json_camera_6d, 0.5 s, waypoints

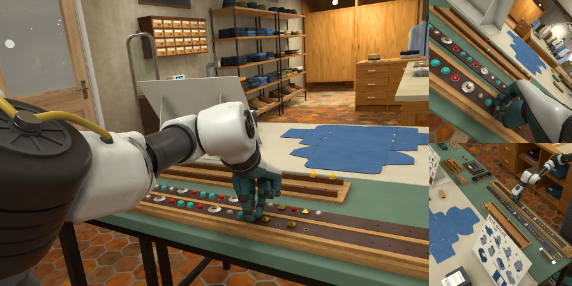R 74 135 634, 10 96 27, 47 -28 84, 6, tips 15 36 124, 24 58 125, 6 55 125, -10 43 57, -21 42 52. Base. Camera 343, -10 -96 -27
{"arm": {"position": [0.074, 0.135, 0.634], "rotation": [-0.878, -0.044, 0.477, 0.469, -0.282, 0.837], "gripper": 0.006, "thumb": [0.015, 0.036, 0.124], "index": [0.024, 0.058, 0.125], "middle": [0.006, 0.055, 0.125], "ring": [-0.010, 0.043, 0.057], "little": [-0.021, 0.042, 0.052]}, "base": [0.000, 0.000, 0.000]}

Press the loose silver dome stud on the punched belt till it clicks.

{"arm": {"position": [0.072, 0.124, 0.632], "rotation": [-0.878, -0.044, 0.477, 0.469, -0.282, 0.837], "gripper": 0.000, "thumb": [0.015, 0.040, 0.124], "index": [0.023, 0.056, 0.125], "middle": [0.006, 0.054, 0.125], "ring": [-0.010, 0.040, 0.066], "little": [-0.021, 0.039, 0.060]}, "base": [0.000, 0.000, 0.000]}
